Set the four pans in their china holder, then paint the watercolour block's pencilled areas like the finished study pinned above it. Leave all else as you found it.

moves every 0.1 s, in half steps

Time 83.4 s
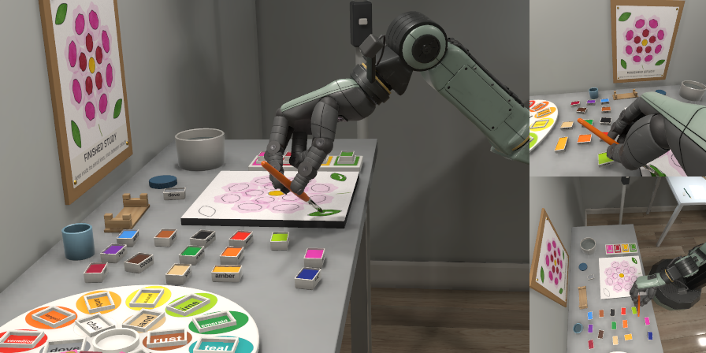C517 R507584522468582453418500557005t520542649i531566650m508568649r486552568e618590559

R520502497
R506500496
R490500497
R478500495
R476498497
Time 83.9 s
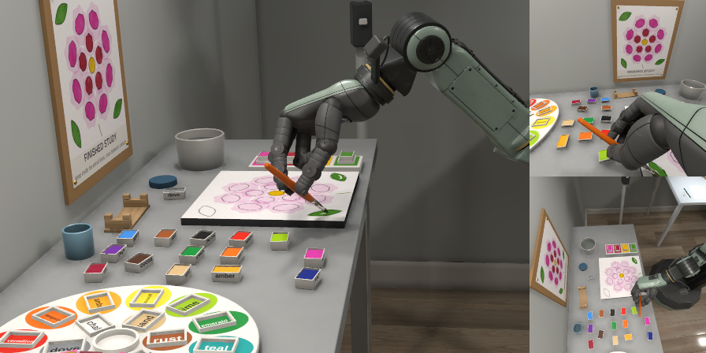C517 R507584521468582453418500557005t520542649i531566650m508568649r486552568e618590558

R488490503
R504484508
R508482506
R504486502
R500492500
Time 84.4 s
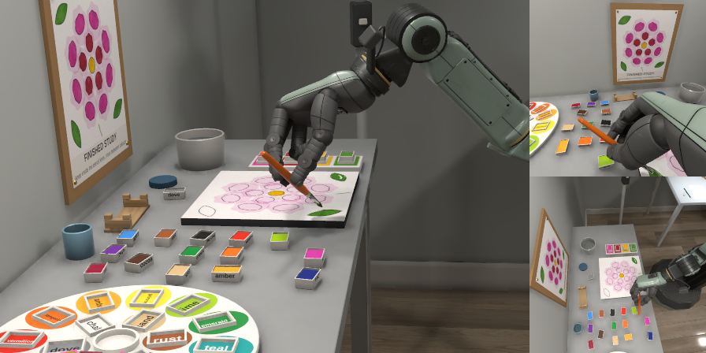C517 R506581522468582453418500557005t520542649i531566650m508568649r486552568e616589558

hold
hold
R482480505502500498500
R456464508504498494500
R426466512507496490500
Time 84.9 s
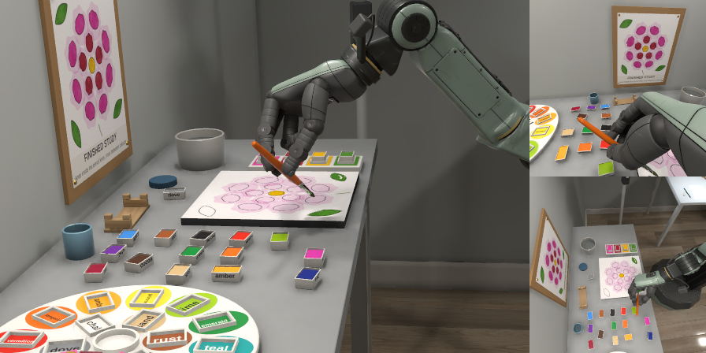C517 R502577523470583453417501556005t520542649i531566650m508568649r486552568e609586557

R405476517509496490500
R393486521504498494500
R393496525498502500500
R401512531494506508500
R417528530491506512500
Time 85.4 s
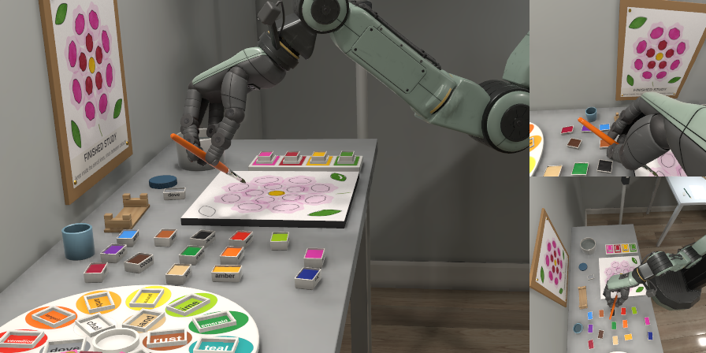C517 R474574529473585455417503556005t520542649i531566650m508568649r486552568e588573557

R443536523491506510500
R467532514
R484520505498502504500
hold
hold
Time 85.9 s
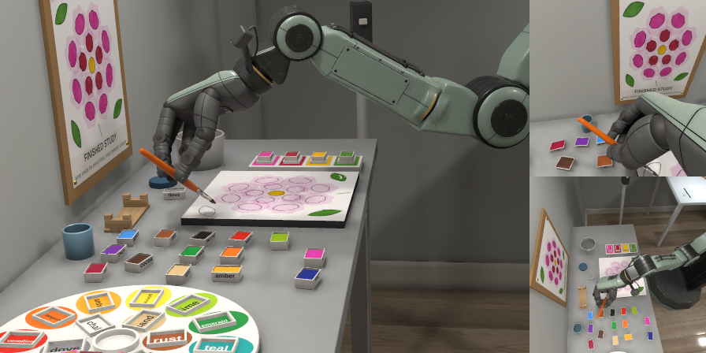C517 R465581532468582452418502557005t520542649i531566650m508568649r486552568e587572559

hold
R496512494
R491524486
R493518480
R497506474
